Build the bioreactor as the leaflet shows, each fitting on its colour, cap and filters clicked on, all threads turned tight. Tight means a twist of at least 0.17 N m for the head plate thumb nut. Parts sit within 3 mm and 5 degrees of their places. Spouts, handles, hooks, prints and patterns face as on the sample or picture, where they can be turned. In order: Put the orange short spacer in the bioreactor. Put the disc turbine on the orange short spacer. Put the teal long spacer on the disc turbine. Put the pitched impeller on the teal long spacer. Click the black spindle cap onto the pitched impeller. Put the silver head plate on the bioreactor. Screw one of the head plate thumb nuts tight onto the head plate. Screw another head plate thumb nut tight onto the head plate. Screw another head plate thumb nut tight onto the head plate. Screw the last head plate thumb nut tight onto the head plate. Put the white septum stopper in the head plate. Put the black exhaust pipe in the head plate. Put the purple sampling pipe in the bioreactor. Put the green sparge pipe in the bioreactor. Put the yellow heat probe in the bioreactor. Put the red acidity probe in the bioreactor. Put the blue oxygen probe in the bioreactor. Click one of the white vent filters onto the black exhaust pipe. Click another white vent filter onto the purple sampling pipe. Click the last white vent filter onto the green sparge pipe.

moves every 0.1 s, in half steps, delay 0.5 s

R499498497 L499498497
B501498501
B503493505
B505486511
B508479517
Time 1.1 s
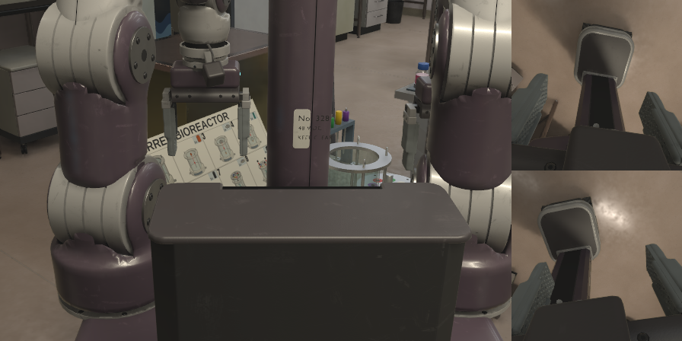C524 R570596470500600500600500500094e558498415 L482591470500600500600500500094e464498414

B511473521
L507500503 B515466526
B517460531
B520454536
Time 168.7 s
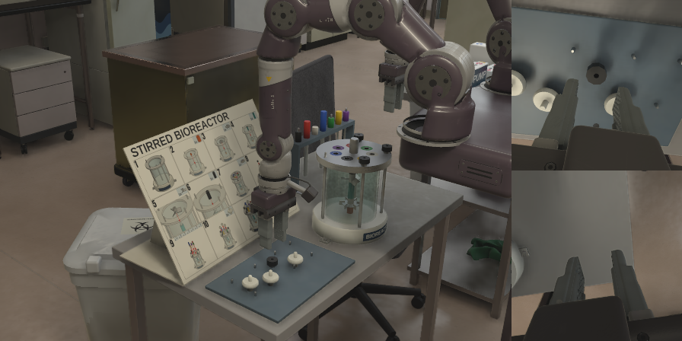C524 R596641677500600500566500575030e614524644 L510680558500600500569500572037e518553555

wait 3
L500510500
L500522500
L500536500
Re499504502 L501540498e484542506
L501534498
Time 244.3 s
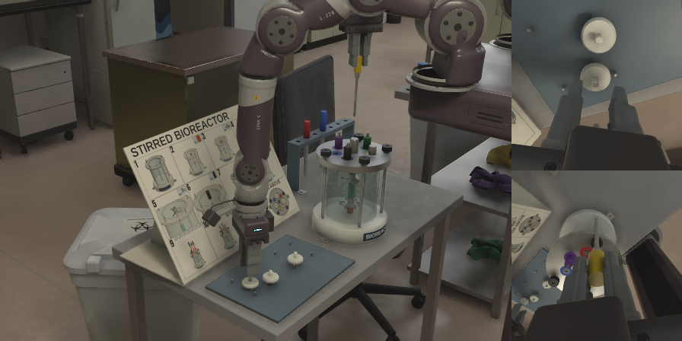C524 R563600639500600501597500523017e607491620 L498681534500600500531500405029e512555534

R503536431497512501500
R503538460
R504528482
R502514495
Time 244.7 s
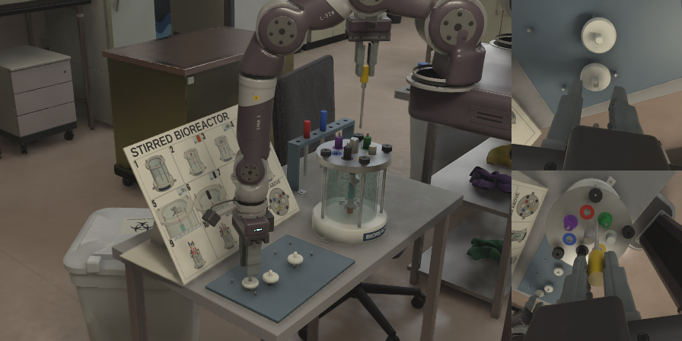C524 R564601616500600501600500505017e607489608 L498681534500600500531500405029e512555534

R503504499
R503502499500502500500
hold
hold
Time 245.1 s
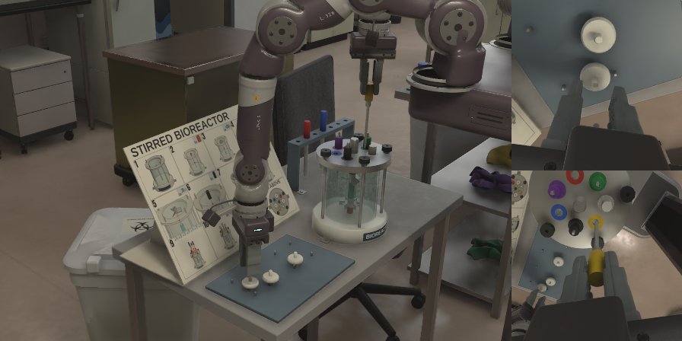C524 R564608600500600501600500496017e603492601 L498681534500600500531500405029e512555534

R504498502
hold
hold
hold
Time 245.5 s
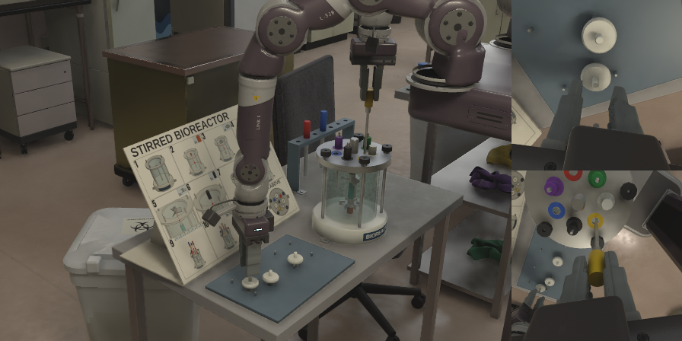C524 R564610600500600500600500496017e602493601 L498681535500600500531500405029e512555534

R501506498
R499514497
R501518498
R502522501
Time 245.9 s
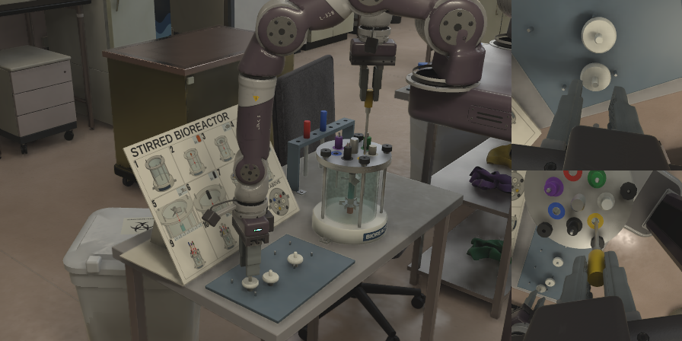C524 R564610600500600500600500495017e602493601 L498681535500600500531500405029e512555534

R504538502
R504554502
R503564499
R503570499
R503568499
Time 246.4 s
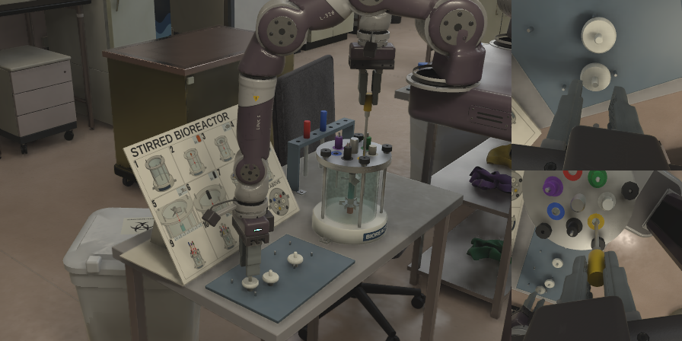C524 R563612599500600500600500495017e600495601 L498681534500600500531500405029e512555534

R504564500
R504550500
R506540501
R504532500
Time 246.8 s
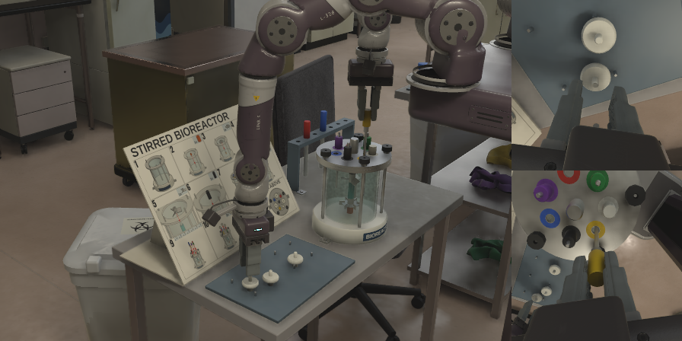C524 R563623600500600500600500495017e593502600 L498681535500600500531500405029e512555534

R508530501
R509528500
R509522500
R509522500
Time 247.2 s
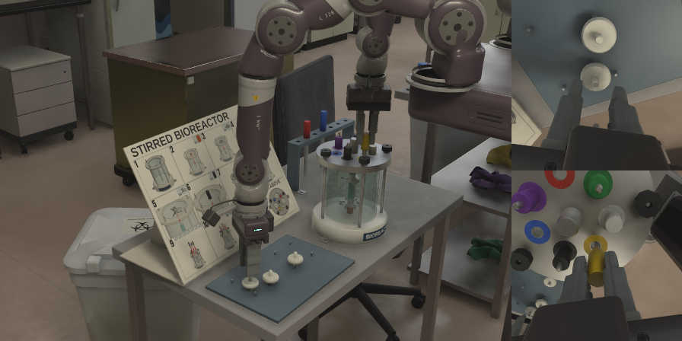C524 R564637599500600500600500495017e586513600 L498681534500600500531500405029e512555534

hold
hold
R506512501
R504502500500500500510
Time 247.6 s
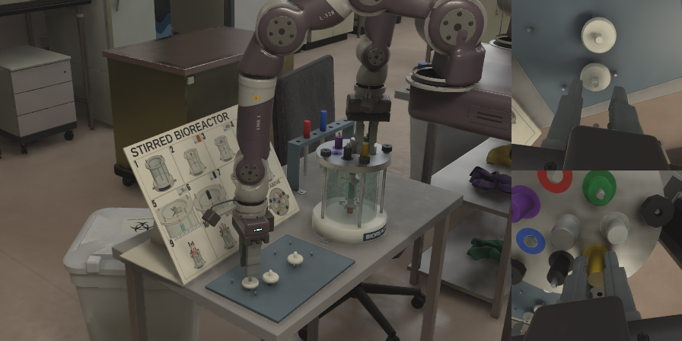C524 R564642600499600500600501495017e584517600 L498681534500600500531500405029e512555534

R503500499500500500507
hold
hold
hold
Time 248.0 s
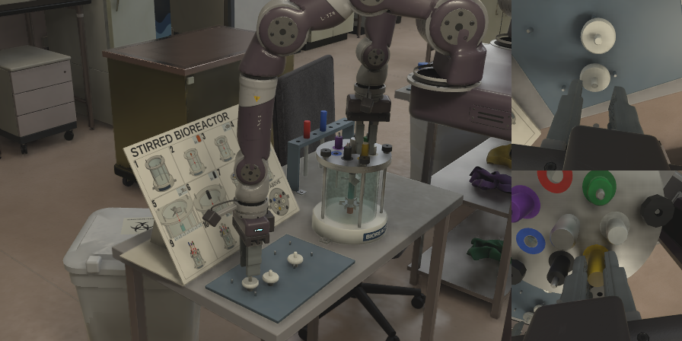C524 R564642600499600500600501495017e584517600 L498681534500600500531500405029e512556534

hold
hold
hold
hold
